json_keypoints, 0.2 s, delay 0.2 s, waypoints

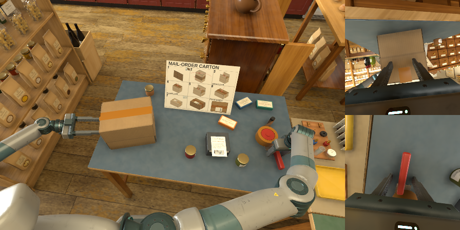R 470 -840 16, 8 0 -100, 0 100 0, 70. L 614 116 126, 13 -96 -26, 99 13 1, 70. Base. Camera 53 -287 1029, 57 0 -82, -2 -100 -2
{"right": {"points": [460.7, -839.8, 135.9, 469.7, -884.5, 16.1, 470.0, -794.9, 16.3]}, "left": {"points": [599.2, 230.7, 157.3, 658.8, 121.5, 126.5, 569.7, 110.0, 125.9]}, "base": [0.0, 0.0, 0.000]}

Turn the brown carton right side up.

{"right": {"points": [461.0, -839.8, 165.9, 469.8, -884.5, 46.2, 470.0, -794.9, 46.2]}, "left": {"points": [600.0, 230.7, 157.5, 659.6, 121.5, 126.8, 570.5, 109.9, 126.2]}, "base": [0.3, 0.7, 0.000]}
